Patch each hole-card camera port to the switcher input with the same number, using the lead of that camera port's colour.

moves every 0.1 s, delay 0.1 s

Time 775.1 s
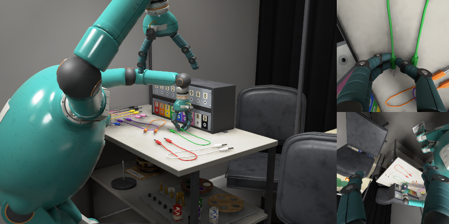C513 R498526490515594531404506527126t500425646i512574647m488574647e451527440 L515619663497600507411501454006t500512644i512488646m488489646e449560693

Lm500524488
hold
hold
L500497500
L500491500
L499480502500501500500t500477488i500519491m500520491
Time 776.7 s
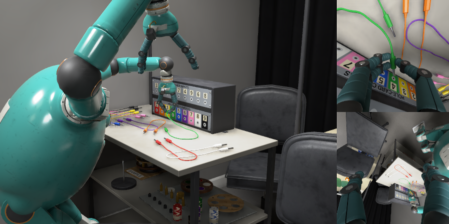C513 R498526490515594531404506527126t500425646i512574647m488574647e451527440 L497602684503600507408500539006t500512644i512488646m488489646e426549703

L482520531500535501500
L488523530500532500500m500523488
L494520526500527500500t500474485i500521489m500522489
L499512517501518500500t500480490i500517492m500517492
L501505508501509500500t500481490
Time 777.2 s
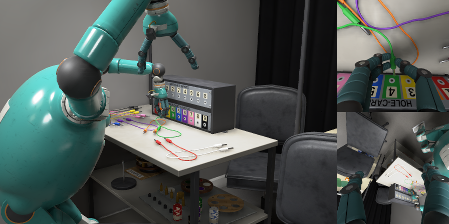C513 R498526490515594531404506527126t500425646i512574647m488574647e451527440 L491612699507600504444500583006t500512644i512488646m488490646e413548706

L501501503500504500500
hold
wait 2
L501499500
L503499500
L505500501
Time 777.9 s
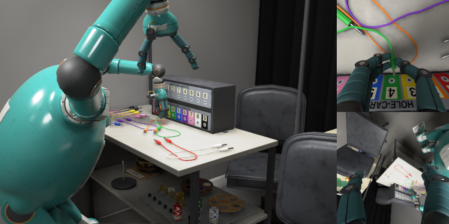C513 R498526490515594531404506527126t500425646i512574647m488574647e451527440 L491612701507600504449500586006t500512644i512488646m488490646e413548706

L506500501500501500500
L505500501
L505500501
L505500502501501500500
L504500502
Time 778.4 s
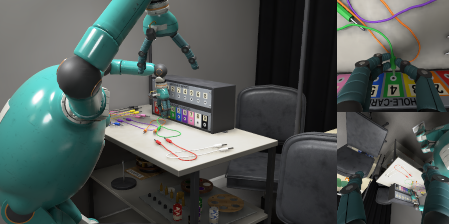C513 R498526490515594531404506527126t500425646i512574647m488574647e451527440 L494612701507600504449500586006t500512644i512488646m488490646e415549706

L504500502
L504500502
L504500503
L503500503
L502500502
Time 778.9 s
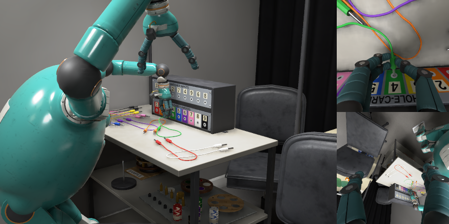C513 R498526490515594531404506527126t500425646i512574647m488574647e451527440 L496612702507600505450500587006t500512644i512488646m488489646e417550706

L501500501
hold
hold
L503500502
L507500505
